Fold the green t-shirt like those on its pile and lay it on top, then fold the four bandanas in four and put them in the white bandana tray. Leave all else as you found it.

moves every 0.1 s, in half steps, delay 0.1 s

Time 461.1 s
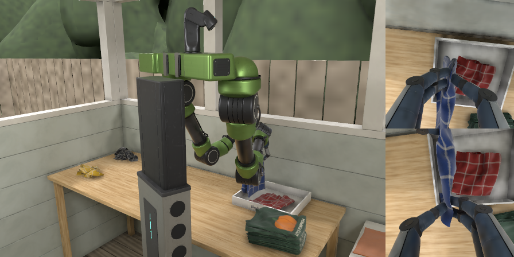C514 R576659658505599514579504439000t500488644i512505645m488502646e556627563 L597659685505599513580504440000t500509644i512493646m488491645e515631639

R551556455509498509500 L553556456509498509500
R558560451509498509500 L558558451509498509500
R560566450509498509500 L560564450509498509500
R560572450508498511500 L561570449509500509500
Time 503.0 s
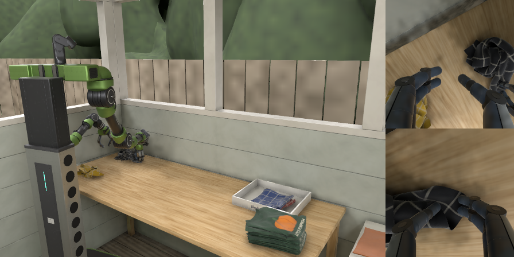C514 R390707840495600506564508424032t500474646i512525646m488522646e385638741 L328678842501600509594496535030t500524645i512477647m488477646e281652756

Rm500512502
hold
R499510493i500505501
Ri500504501m500505502
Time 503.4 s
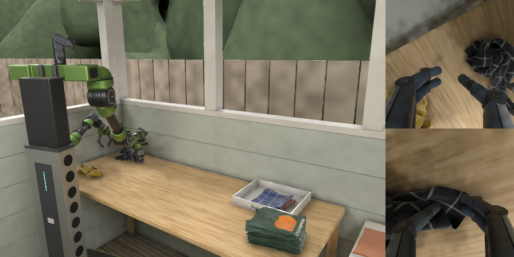C514 R390708839500600500565500424038t500474646i512529648m488530647e384637743 L328678842501600509594496535030t500524645i512477647m488477646e281652756

R499510493500500500500i500503500m500503501
Rt500504499i500497499m500499499
Rt500507498i500493498m500494498
R498508495t500508498i500492498m500493498
Ri500493499
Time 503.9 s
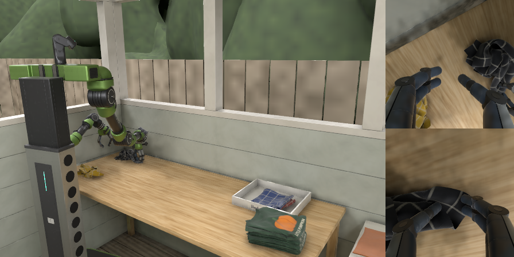C514 R391708839501600499565499424033t500477645i512527647m488528646e384637743 L328678842501600509594496534030t500524645i512477647m488477646e281652756

hold
hold
Rt500500501m500499501
Rt500499501i500500501m500500501
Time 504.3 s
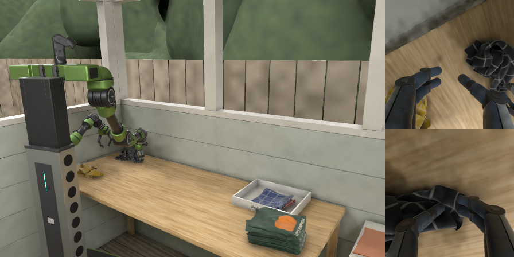C514 R391708839501600500565499424022t500482644i512521646m488523646e384637742 L328678842501600509594496535030t500524645i512477647m488477646e281652756

Rt500498501
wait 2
R500504496509500509500
R501502494522500518500t500497501i500501501
R503502490532500529500t500496501
R505504491539504532500i500501501
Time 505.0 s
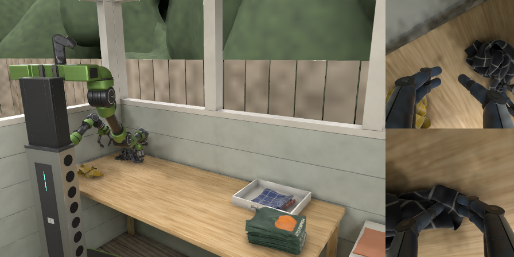C514 R391708839496600505565507424025t500480645i512521646m488523646e385638741 L328678842501600509594496535030t500524645i512477647m488477646e281652756

R507508490539510532500t500497500i500502501
R509510491537518529500m500500501
R511514492527526521500t500499500m500501502
R511514497517534511500i500504501
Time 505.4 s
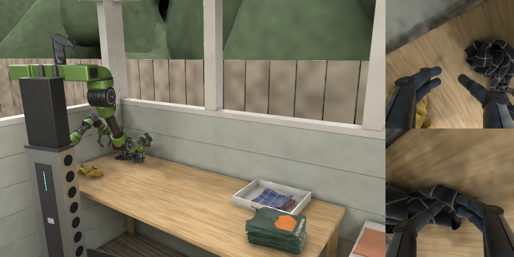C514 R391707838481595525557531424026t500476645i512519646m488520645e386643731 L328678842501600509594496535030t500524645i512477647m488477646e281652756

R512516499504540502500i500506502
R512514502491540495500m500506503
R509514505479534489500i500509503m500508504
R506514506467522485500i500511503m500510504
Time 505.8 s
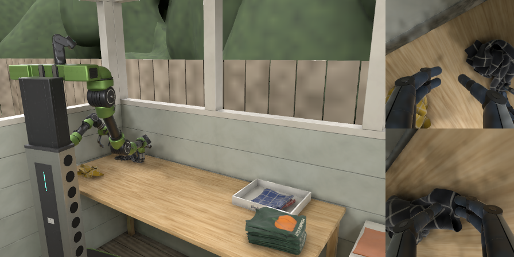C514 R394707839486595529540532414023t500476646i512517645m488516645e384646726 L328678842501600509594496535030t500524645i512477647m488477646e281652756

R503514506459512483500i500512504m500511504
R502516505457506482500i500512504m500512504
R501514503461504484500m500513504
R501514498468502488500i500512503m500513503
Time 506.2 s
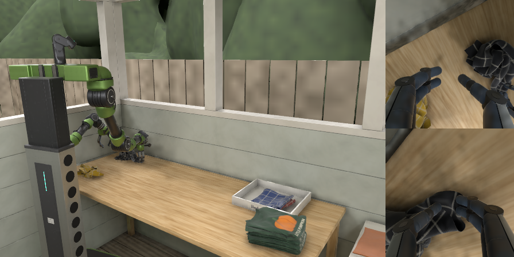C514 R394707840495599512537513408026t500476646i512520646m488519646e384643733 L328678842501600509594496535030t500524645i512477647m488477646e281652756

R500512496478500491500m500513503
Ri500510502
R499510493m500510502
R499508493i500506501
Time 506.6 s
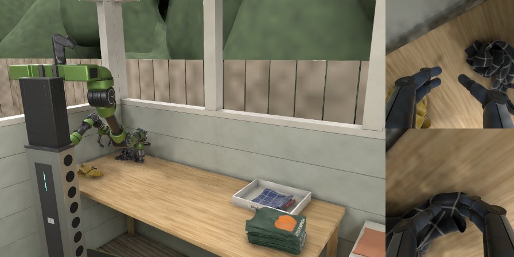C514 R394708840500600500537500407032t500476646i512527648m488525648e384639740 L328678842501600509594496535030t500524645i512477647m488477646e281652756

Ri500503501m500506501
Rm500504501
Rt500502499i500498499m500499499
Rt500506498i500494498m500494498
Rt500508498i500492498m500491498
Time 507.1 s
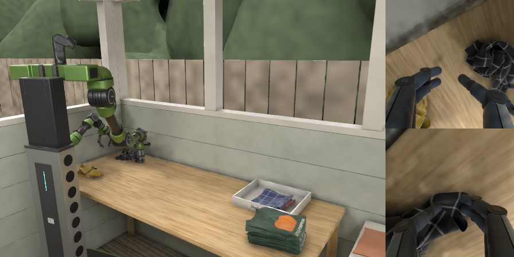C514 R394708840500600499537499407033t500477645i512527647m488527647e384639740 L328678842501600509594496535030t500524645i512477647m488477646e281652756

Rt500507498i500492498m500492498
Rm500494499
Rt500503499i500496499m500496499
Rt500501500i500498500m500498500
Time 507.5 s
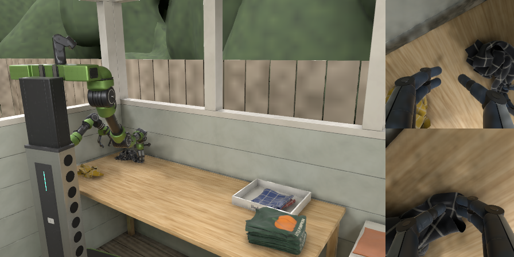C514 R394708839500600499537499407016t500485643i512519645m488518645e384639740 L328678842501600509594496535030t500524645i512477647m488477646e281652756

Rt500499501i500500501m500500501
Rt500497502i500501501m500502501
R499504497t500501500i500499500m500499500
R499508497t500505499i500496500m500496500
Ri500496499
Rt500504499
R499508497t500503500i500497500m500497500
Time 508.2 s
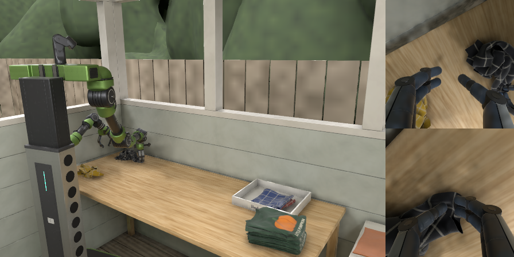C514 R394708839500600499537499407010t500488643i512516645m488515645e384639740 L328678842501600509594496535030t500524645i512477647m488477646e281652756

Rt500503499i500497500
R499508497m500498500
Rt500502499i500498500m500498500
R499510497t500502500
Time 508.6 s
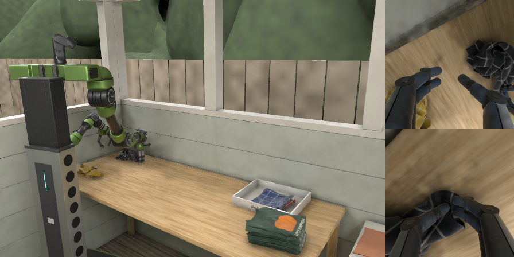C514 R394709839500600499537499407004t500491642i512512644m488512644e384639740 L328678842501600509594496535030t500524645i512477647m488477646e281652756

hold
Ri500499500
R497508496m500499501
Rt500501500
Ri500499501
Rt500502500
Ri500498500m500499500
R499510497
Rt500503499i500498500m500498500
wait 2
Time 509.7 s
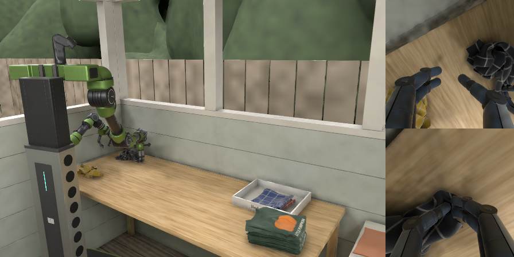C514 R394708840500600500537500407000t500493643i512510644m488509644e384639740 L328678842501600509594496535030t500524645i512477647m488477646e281652756

R499508497
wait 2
R499504497
hold
Ri500498500
R497502496
R497500496
R499496497
R499492497
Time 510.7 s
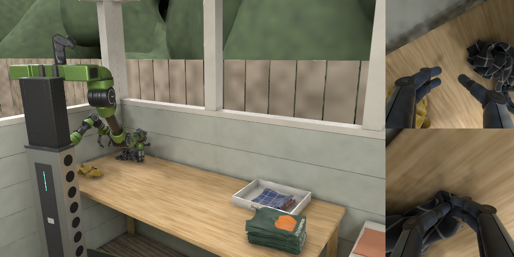C514 R394708839500600499537499407000t500493643i512510645m488509645e383639740 L328678842501600509594496535030t500524645i512477647m488477646e281652756

R499486497i500498499
R499478497t500503499m500498499
R501472498m500498500
R500466500i500498500
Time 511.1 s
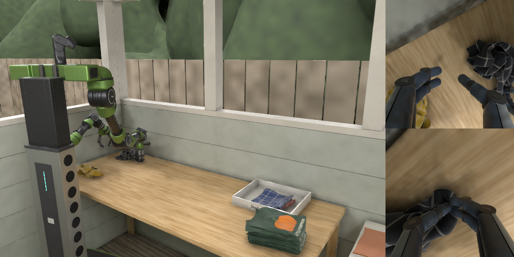C514 R394706839500600499537499407000t500494642i512509644m488509644e383639739 L328678842501600509594496535030t500524645i512477647m488477646e281652756

R500460500m500498500
R500456500i500498500
R499454497t500502500m500498500
R499466497
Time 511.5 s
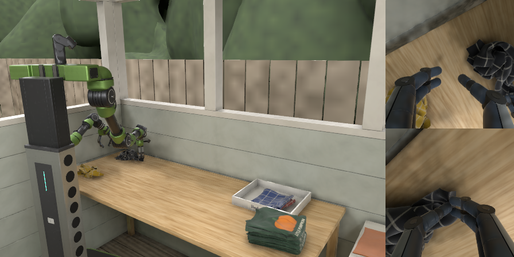C514 R394700839500600500537499407000t500495642i512508645m488507645e383639739 L328678842501600509594496535030t500524645i512477647m488477646e281652756

R499480497i500498500
Rt500502499i500497499m500498499
Rt500503499i500496499
hold
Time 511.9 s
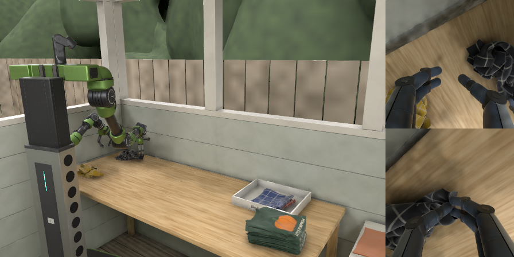C514 R394696839500600499537499407000t500496643i512508645m488506645e383640739 L328678842501600509594496535030t500524645i512477647m488477646e281652756

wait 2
Rm500498500
hold
R502484492
R504462484
R508440472m500498499
R511428463500498500500
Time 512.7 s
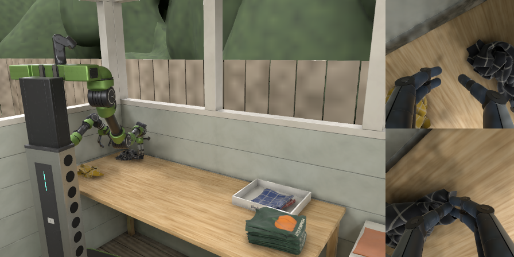C514 R395695839500600500537500407000t500496643i512508645m488506645e383640738 L328678842501600509594496535030t500524645i512477647m488477646e281652756

R515422451502498501500
R517418441502496501500m500498499
R522418428504496502500
R527416415506496501500
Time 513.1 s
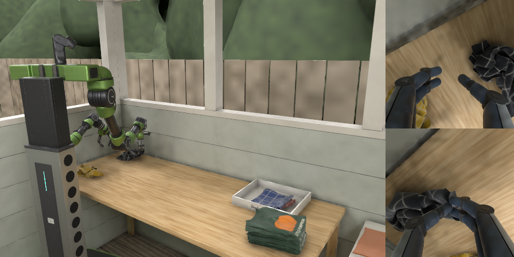C514 R397681831500600501538501408000t500496643i512508645m488505645e384644731 L328678842501600508594496535030t500524645i512477647m488477646e281652756

R530418401506496501500
R534420389507496499500
R532424384509496500500
R531428381509496500500
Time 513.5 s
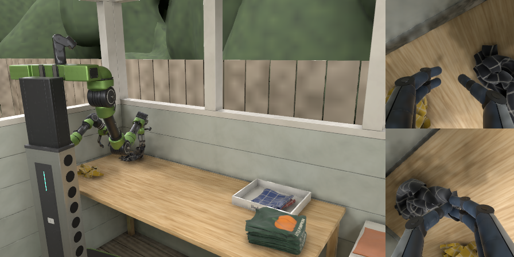C514 R401670819500600505540504408000t500496643i512508645m488505645e384647724 L328678842501600508594496535030t500524645i512477647m488477646e281652756

R530436384511496501500
R527442390509496500500
R523450397509496500500
R520458402509496500500t500503499
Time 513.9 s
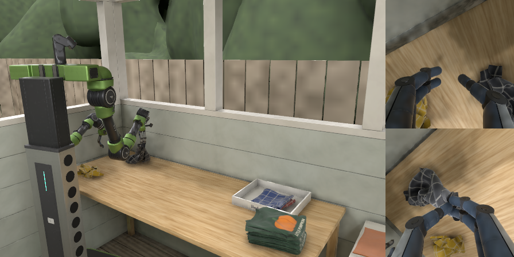C514 R406659801499599511542510410000t500496643i512508645m488505645e384651713 L328678842501600508594496535030t500524645i512477647m488477646e281652756

R518464410509496500500
R515470415507496499500
R511478436i500496498
R505486460503498499500
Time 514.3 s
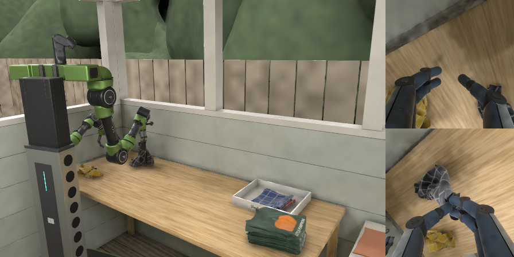C514 R409653787499599516544515411000t500496643i512508646m488505645e382653704 L328678842501600508594496535030t500524645i512477647m488477646e281652756

hold
hold
hold
hold
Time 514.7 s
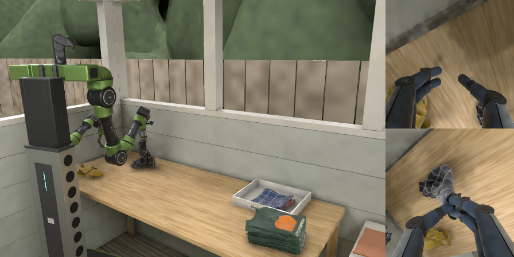C514 R410651783499599517544516412000t500496643i512508645m488505645e382654702 L328678842501600509594496535030t500524645i512477647m488477646e281652756

hold
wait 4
R501498498 L498496499
R501488498e500486500 L498486499e500486500
R499474497e500472500 L498472499e500472500
